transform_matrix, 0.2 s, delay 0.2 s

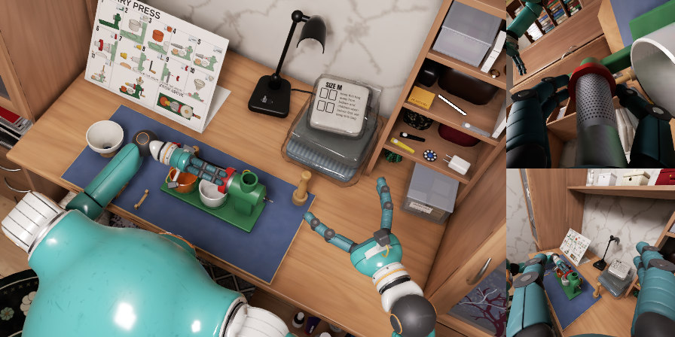R 311 -285 515, 66 75 -7, 74 -64 20, 126, tips 0 -75 146, 12 74 147, -12 74 147. L 458 34 136, 1 -100 0, 51 0 -86, 64, tips 0 43 145, 12 -38 146, -12 -37 146. Base. Camera -273 -296 1442, 51 18 -84, 44 -89 8
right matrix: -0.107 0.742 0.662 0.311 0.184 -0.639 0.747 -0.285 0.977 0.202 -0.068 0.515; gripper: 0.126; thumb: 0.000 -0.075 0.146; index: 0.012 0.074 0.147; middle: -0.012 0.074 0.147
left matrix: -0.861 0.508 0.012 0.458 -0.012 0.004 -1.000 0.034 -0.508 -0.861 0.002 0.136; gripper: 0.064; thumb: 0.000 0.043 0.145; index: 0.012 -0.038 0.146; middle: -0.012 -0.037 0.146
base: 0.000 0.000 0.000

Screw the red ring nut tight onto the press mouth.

right matrix: -0.107 0.742 0.661 0.311 0.184 -0.639 0.747 -0.285 0.977 0.202 -0.068 0.515
left matrix: -0.838 0.545 0.012 0.458 -0.011 0.005 -1.000 0.034 -0.545 -0.838 0.002 0.136; gripper: 0.049; thumb: 0.000 0.034 0.145; index: 0.012 -0.031 0.146; middle: -0.012 -0.030 0.146
